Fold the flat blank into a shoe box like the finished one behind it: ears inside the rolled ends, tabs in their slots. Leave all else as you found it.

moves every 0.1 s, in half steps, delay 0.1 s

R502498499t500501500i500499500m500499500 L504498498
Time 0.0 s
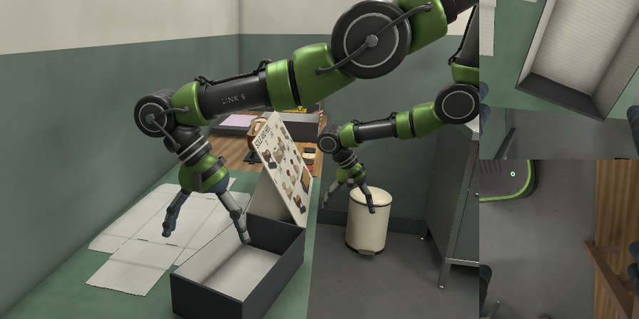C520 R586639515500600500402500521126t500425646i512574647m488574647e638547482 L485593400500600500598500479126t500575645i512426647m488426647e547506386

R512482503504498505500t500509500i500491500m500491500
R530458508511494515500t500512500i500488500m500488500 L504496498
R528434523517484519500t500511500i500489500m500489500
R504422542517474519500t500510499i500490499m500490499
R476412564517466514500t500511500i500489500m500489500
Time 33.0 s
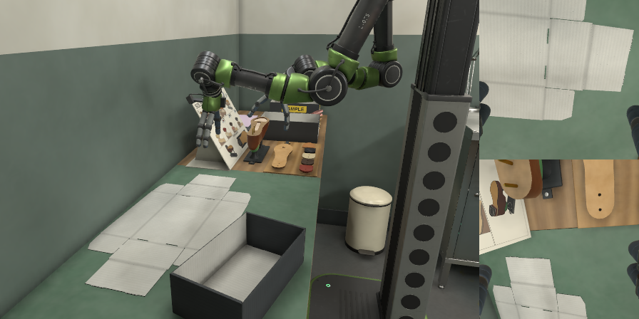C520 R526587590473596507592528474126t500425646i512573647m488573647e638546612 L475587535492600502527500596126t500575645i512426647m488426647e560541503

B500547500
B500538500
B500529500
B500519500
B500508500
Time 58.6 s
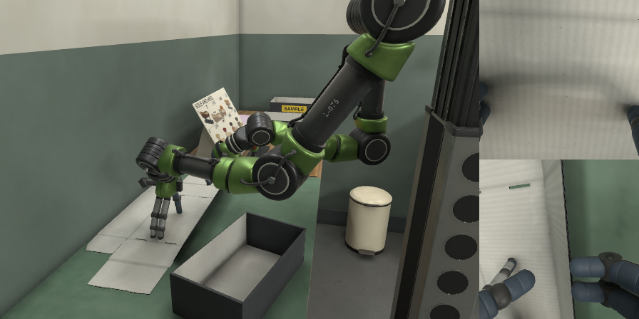C520 R483620509473596506594527479028t500471629i512516626m488516625e597588518 L448636487496600500526501597126t500575645i512426647m488426647e522575431

R571550483i500507505m500506505
R568580485i500508504m500507504
R544588491i500507502m500508502
R514576498i500505500
R482548504m500504500
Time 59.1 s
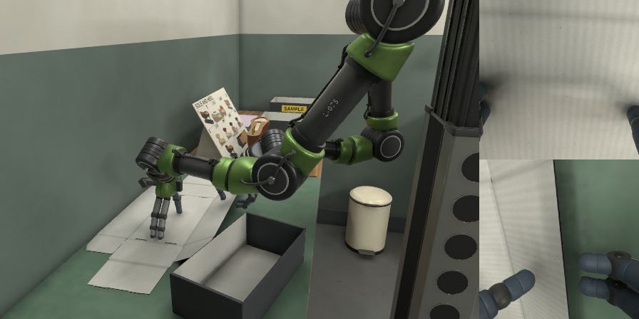C520 R494635506473596506594528479038t500471629i512526631m488526631e608586521 L448636487496600500526501597126t500575645i512426647m488426647e522575431

R451520509i500502500 Lt500494503
R440490512
R446462511
R453440512
R450430511 Li500501500
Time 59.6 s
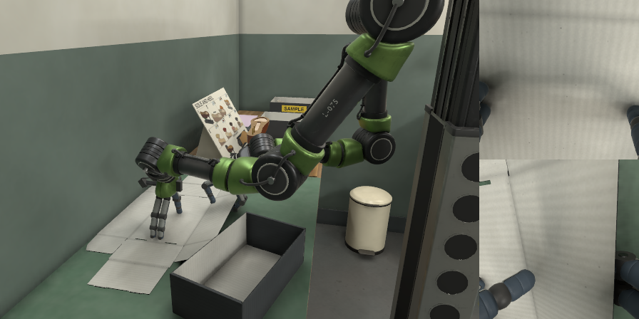C520 R483633509473596506594528479040t500471629i512528631m488528631e599588518 L448636487496600500526501597126t500575646i512426647m488426647e522575431

R438432513
R424444517
R414460519
R409476522i500498499m500498499 Lt500493502i500499500
R418490517
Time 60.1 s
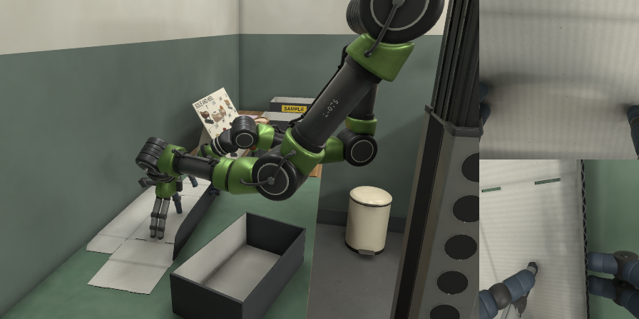C520 R467622512473596506594528479041t500471629i512529631m488530631e583588515 L448636487496600500526501597126t500575646i512426646m488426647e522575431

R434500514
R458504508m500497498
R478504505i500498499 Li500501501
Ri500498499
Lt500494503i500501500
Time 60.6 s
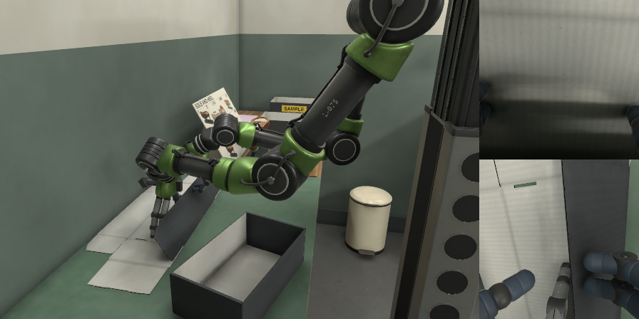C520 R458622514473596506594527479040t500471629i512528630m488528630e574587515 L448636487496600500526501597126t500575645i512426647m488426647e523575431

Ri500498499m500498500
hold
R494490501i500498500 Lm500503500
R482468504
R469456510i500500501m500499501 L511518495
R457462517 L514518498
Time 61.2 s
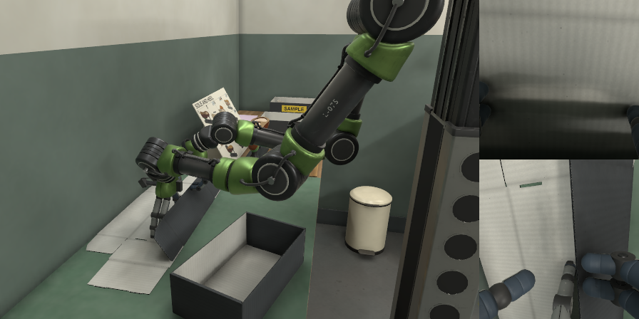C520 R455618515473596506594528479039t500471629i512527630m488527630e571586515 L448636487496600500526501597126t500575645i512426646m488426646e523575431

R459482525498500495500m500500501 L527518501493504499500m500502501
R465498534496502486500i500501500m500501500 L544516504
R475512538494506476500 L559516509493506499500
R482520539492508468500 L568518509493506499500m500503502
R488528536492510462500 L569518511493508499500
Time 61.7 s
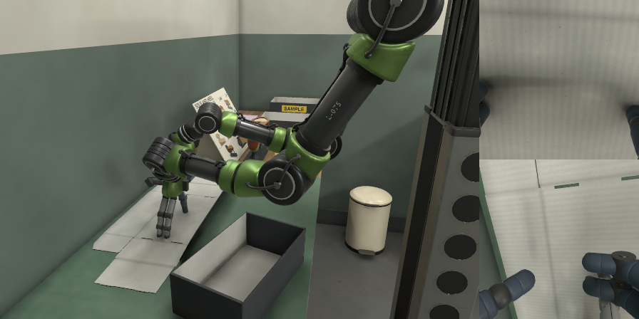C520 R449617521482598504595518476039t500471629i512528630m488527631e562584515 L454636488496600500527501596126t500574646i512426646m488426646e526577430

R490530535489512461500 L569518511
R487534530488514459500 L569518511493506499500i500501501
R485536524487514462500 L569518513493506499500
R478540519489514466500 L563518509491506500500t500496502m500504502
R473542514489514470500 L553518507t500496501
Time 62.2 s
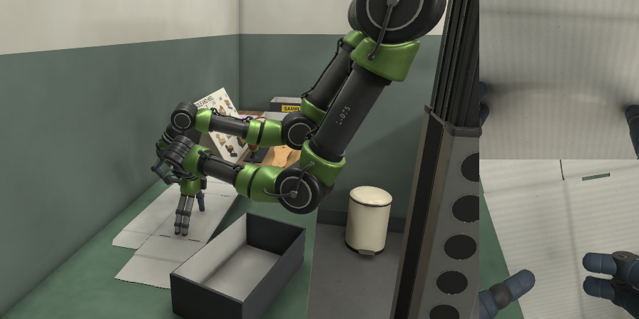C520 R446626527514599495593485467039t500471629i512528630m488527630e541574519 L467636492496600501530501595126t500574646i512425647m488425646e537581428

R467546510490514474500 L538518502
R462548508490512478500 L524518500493504499500t500496501
R469540505493510485500 Lt500497501m500505501
R482524504497506493500 L511518495
hold
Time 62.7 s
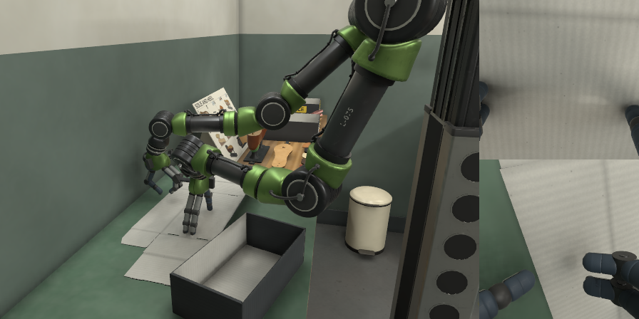C520 R439634529528595487587469461039t500471629i512528630m488527630e525562522 L470636493496600501531501595126t500574646i512426647m488425646e539582427

Lt500498501i500502500m500505502
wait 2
R502500499
hold
R504500498 Lt500498502
Li500501501
